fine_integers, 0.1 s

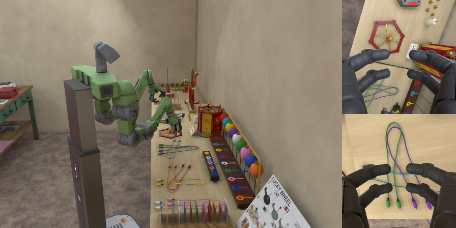R 574 38 140, 37 -8 -93, -55 -82 -14, 21, tips 18 -19 130, 18 18 130, -18 19 131, -18 -19 131. L 597 359 297, 49 16 -86, 87 -11 48, 28, tips 18 22 131, 18 -22 131, -18 -22 131, -18 22 131. Base. Camera -511 -1654 1019, 48 80 -34, 86 -52 0
57417,3837,13965,-29077,9271,-5932,2149,1822,-1908,13029,1842,1841,13042,-1842,1878,13063,-1842,-1902,13090,59661,35879,29735,20663,19272,7084,2812,1842,2202,13058,1842,-2210,13090,-1842,-2209,13091,-1842,2211,13086,0,0,0

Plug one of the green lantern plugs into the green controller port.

53314,8565,11562,-29249,8755,-2874,2141,1845,-1880,13069,1842,1830,13049,-1842,1903,13056,-1842,-1924,13106,59663,35863,29736,20687,19248,7088,2848,1842,2209,13106,1842,-2200,13098,-1842,-2200,13098,-1842,2187,13117,8,-3,-1
